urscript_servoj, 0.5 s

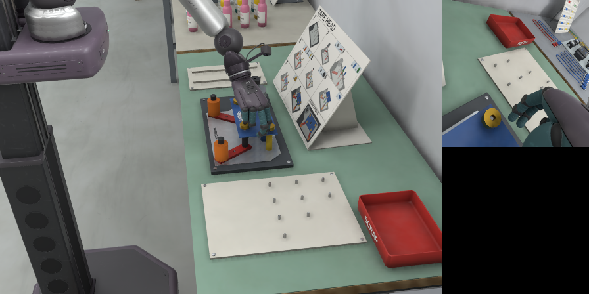R joints -52 86 -52 99 57 20 49, 523 -25 94, 0 -1 -100, 40 -92 0, 46, tips 17 12 125, 23 74 126, 6 74 126, -10 40 66, -21 39 60. Torso joints 906. Base. Camera 330 -1174 845, 7 82 -57, 99 -11 -3
servoj([-0.9038, 1.5077, -0.9059, 1.7365, 0.9982, 0.3432, 0.8591])
rq_move(133)
set_thumb([0.017, 0.012, 0.125])
set_index([0.023, 0.074, 0.126])
set_middle([0.006, 0.074, 0.126])
set_ring([-0.010, 0.040, 0.066])
set_little([-0.021, 0.039, 0.060])
set_torso([0.906])
set_base([0.000, 0.000, 0.0000])

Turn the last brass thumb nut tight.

servoj([-0.9301, 1.4580, -0.8404, 1.8473, 1.0267, 0.2506, 0.8227])
rq_move(160)
set_thumb([0.013, 0.023, 0.124])
set_middle([0.006, 0.073, 0.126])
set_base([0.000, 0.000, -0.0005])
